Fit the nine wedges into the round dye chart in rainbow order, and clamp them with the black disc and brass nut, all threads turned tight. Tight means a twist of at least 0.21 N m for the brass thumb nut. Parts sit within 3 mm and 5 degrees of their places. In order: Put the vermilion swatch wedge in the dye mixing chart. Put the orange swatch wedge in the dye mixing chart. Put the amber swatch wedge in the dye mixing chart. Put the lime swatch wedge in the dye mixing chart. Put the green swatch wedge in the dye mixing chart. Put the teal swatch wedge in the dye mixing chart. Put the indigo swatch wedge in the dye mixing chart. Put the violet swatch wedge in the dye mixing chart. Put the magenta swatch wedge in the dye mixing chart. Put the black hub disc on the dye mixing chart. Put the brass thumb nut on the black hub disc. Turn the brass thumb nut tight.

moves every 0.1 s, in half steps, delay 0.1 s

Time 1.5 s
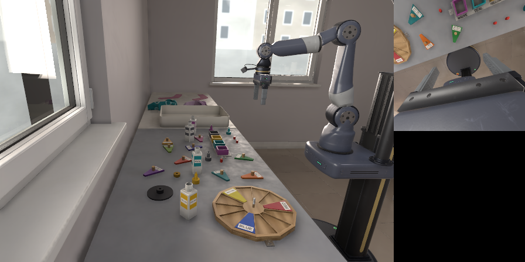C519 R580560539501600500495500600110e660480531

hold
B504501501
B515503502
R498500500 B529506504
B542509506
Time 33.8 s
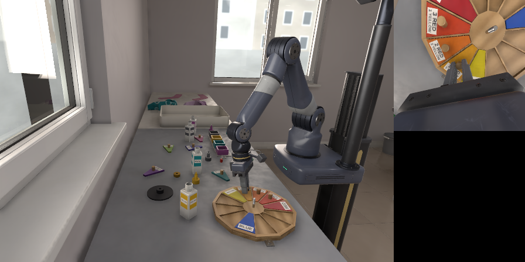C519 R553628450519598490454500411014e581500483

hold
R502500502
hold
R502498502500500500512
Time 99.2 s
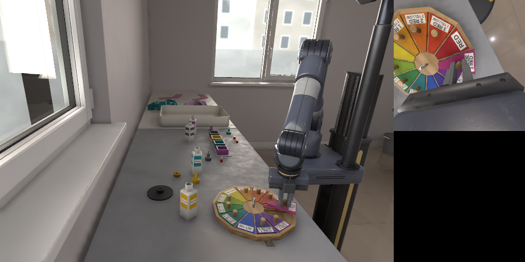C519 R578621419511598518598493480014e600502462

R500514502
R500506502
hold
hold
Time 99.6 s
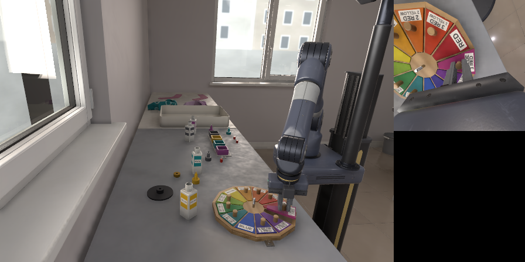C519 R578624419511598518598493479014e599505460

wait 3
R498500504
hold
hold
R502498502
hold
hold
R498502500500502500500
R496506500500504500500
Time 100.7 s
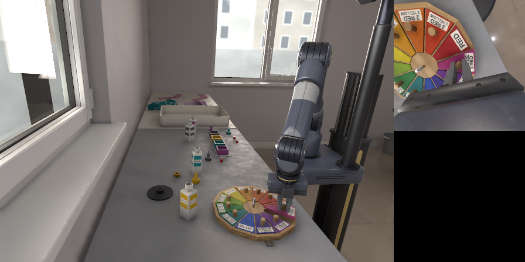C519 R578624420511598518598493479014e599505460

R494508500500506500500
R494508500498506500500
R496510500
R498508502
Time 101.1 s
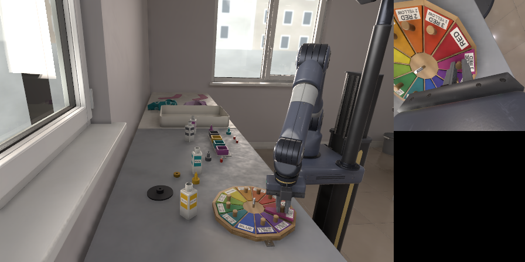C519 R576626419512598517597493476014e598506459

R498506502502500502500
R496504504502500504500
R498504502502500508500
R502506502504500510500
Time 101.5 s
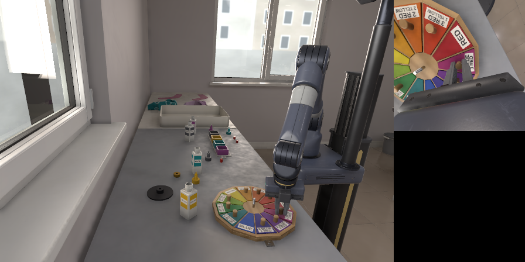C519 R576628419510598518597494475014e597507458

R502506500
R502504502500500502500
hold
hold
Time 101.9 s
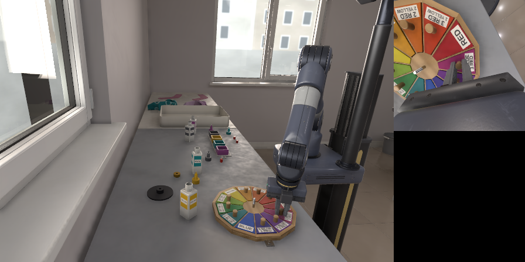C519 R576628419506598520597499475014e599507457

R500498502
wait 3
R502500502500500500511
hold
hold
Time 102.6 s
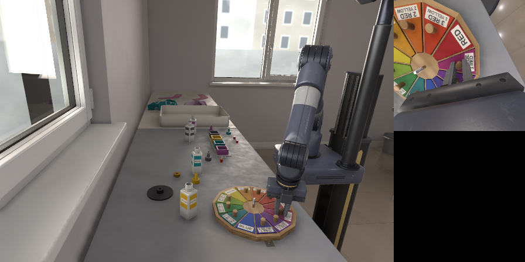C519 R576628419505598520597500475020e599507457

hold
R500494502500500500524
R500476502
R492456506
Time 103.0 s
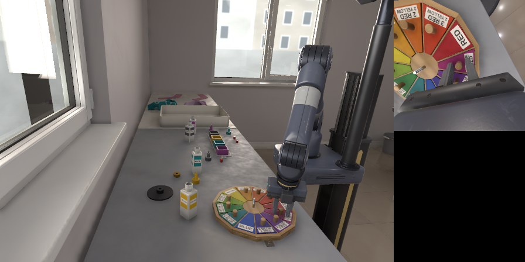C519 R576628419505598520597500475034e599507457

R461450525500494500500
R429458546498488500500
R404474557494480500500
R394490561494472502500
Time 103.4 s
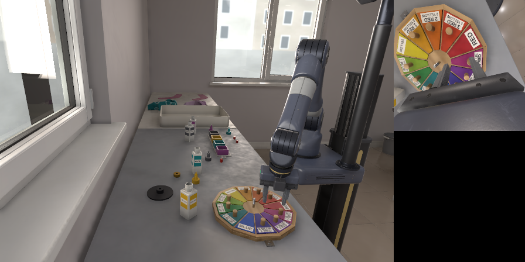C519 R567619424505598519598499480049e597502464

R388498559494468502500
R384500555492466502500
R387500549492466502500
R383498547492466502500
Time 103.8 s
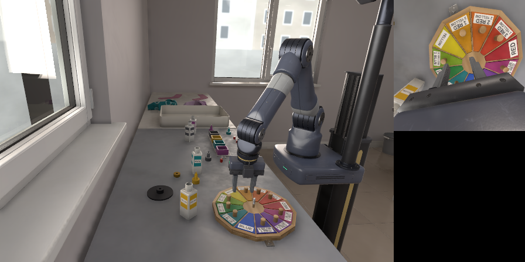C519 R543618436501599514600499503049e587502472

R383498543494466500500
R383500537494466500500
R383500533492466500500
R381498531492466500500
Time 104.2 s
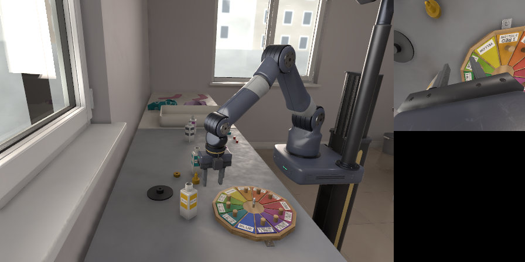C519 R517618445499600508596499528049e574508478

R381498525494468498500
R379500520494468498500
R385500517494472498500
R400500513496480500500
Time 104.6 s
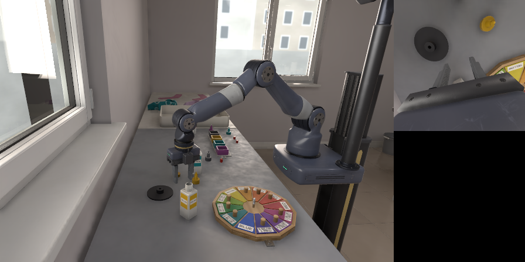C519 R490618450500600502586499551049e559523482

R426510508498490502500
R450518505498496502500
R476518503
R494514502
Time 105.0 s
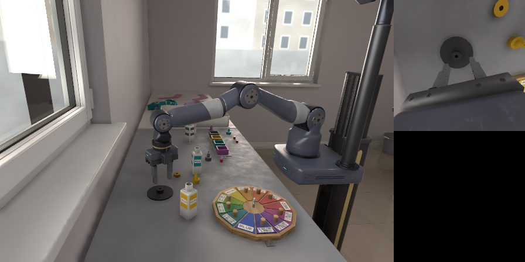C519 R473621452501600500580499560049e549543483

R502508500
hold
R500500500
hold
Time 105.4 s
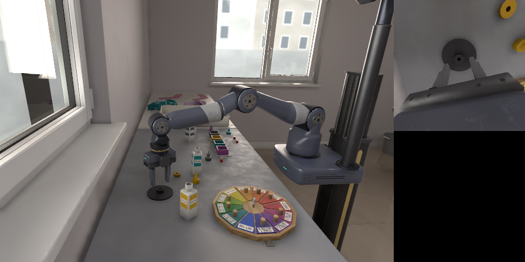C519 R472623452500600500580500560049e548545483

R502498502
hold
hold
R504514504
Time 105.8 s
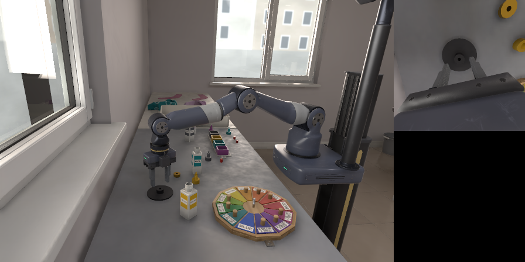C519 R472623452500600500580500560049e548545483

R504530504
R504536504
R502532504
R502524502
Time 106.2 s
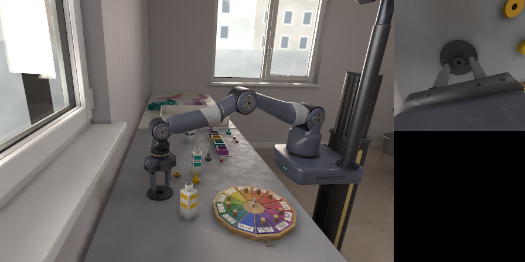C519 R472629453500600500580500560049e548547483

R502514502
hold
R502500502
R502498502500500500460
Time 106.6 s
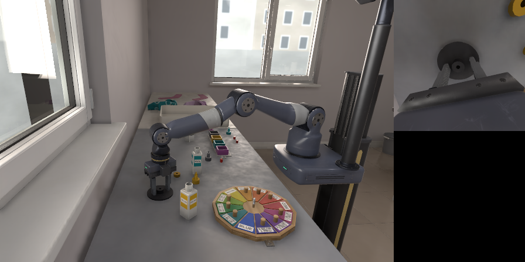C519 R472633453500600500580500560049e547549483

R502498502500500500460
R502498500500500500460
R502498500500500500464
hold
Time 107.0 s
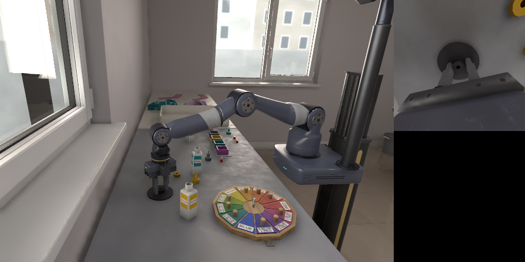C519 R472633453500600500580500560027e547549483

hold
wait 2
R504474502
R510448502500496500500
R540428503500488500500
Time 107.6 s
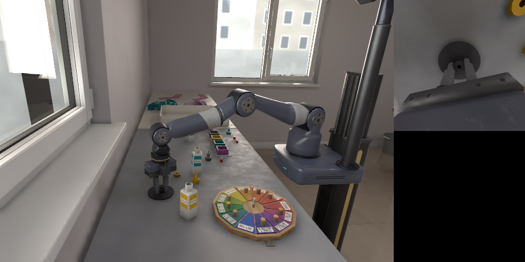C519 R472631453500600500580500560025e548548483

R574424502500476500500
R602438497500464500500
R620464494500456498500
R628484488500450498500
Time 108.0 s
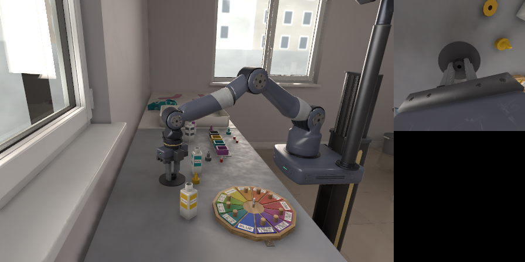C519 R486616452499600500569500573025e558524484

R629494482500450498500
R629498472500450498500
R629500466500450500500
R625500458500450500500
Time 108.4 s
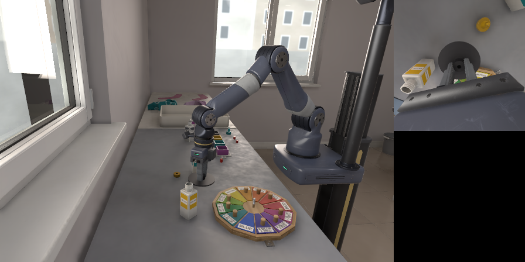C519 R514614448500600500537500593025e573506483

R619498451500452498500
R614498447500454498500
R608498445500460500500
R592498449500474500500
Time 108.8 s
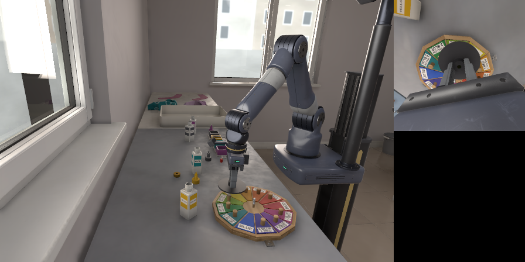C519 R540615438500600500501500600025e587498478

R565500460500490498500
R533508479
R510514494
R500512502
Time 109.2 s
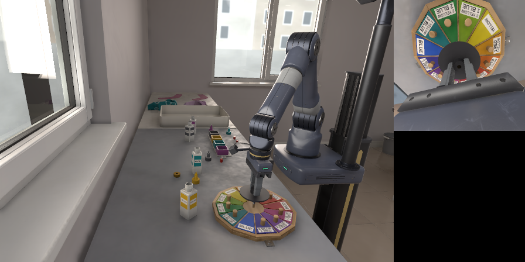C519 R555615429500600501488499599025e594497474

R500506502
hold
hold
hold
hold
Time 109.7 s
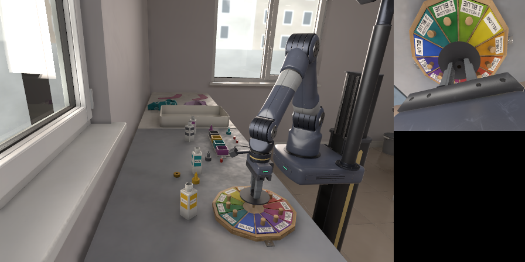C519 R555617429500600500488500599025e593498473

hold
R502500502
R502504500498500502500
R504508500
R504508502
R500508502
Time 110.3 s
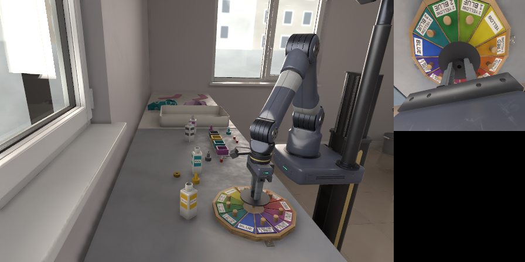C519 R556619428500600500488500599025e593498473

R500510502
R500510502
R502510502
R500510502
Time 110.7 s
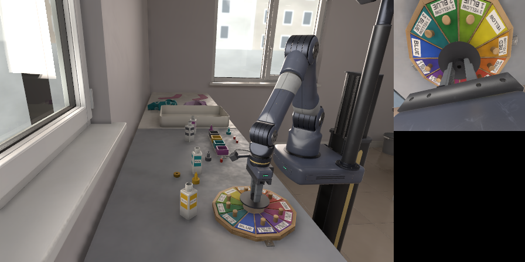C519 R556621428500600500488500599025e592499472

R500510502
R500508502
R502508502
R502510502
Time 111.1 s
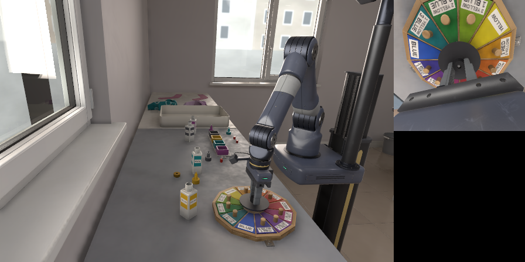C519 R556624428500600500488500599025e591500471

R502510500
R500510502
R500510502
R500510502
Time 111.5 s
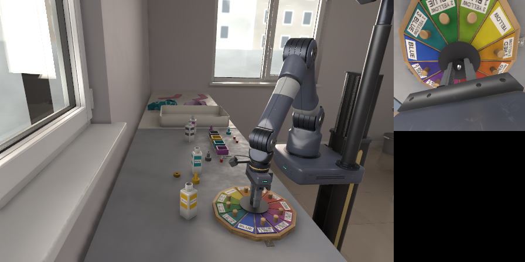C519 R556626428500600500488500599025e591501469

R502508502
hold
R502502502
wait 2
R500498502
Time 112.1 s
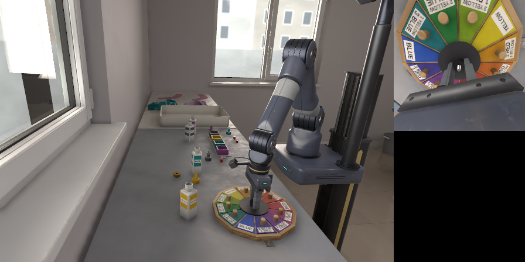C519 R556627428500600500488500599025e590502469

hold
hold
hold
R502498502500500500512
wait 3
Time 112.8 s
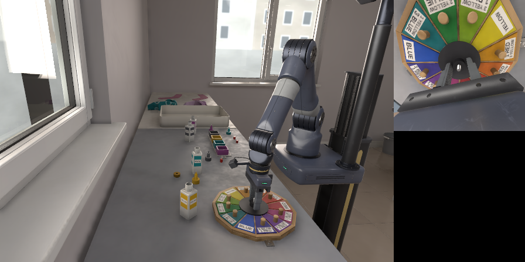C519 R556627428500600500488500599037e590502469

R500492502500500500513
R500472502
R486456504
R448454508
